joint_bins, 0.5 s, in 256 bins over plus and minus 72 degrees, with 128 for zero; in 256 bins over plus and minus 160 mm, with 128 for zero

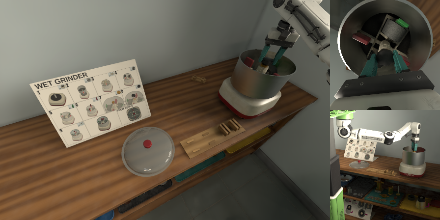R joints 80 77 -63 60 65 -106 36, 668 -588 1072, 0 0 -100, 89 45 0, 46. Torso joints 483. Base. Camera 503 146 1401, 51 -41 -75, -63 -78 0

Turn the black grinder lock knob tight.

123 123 142 126 113 122 226 97 127 128 128 128
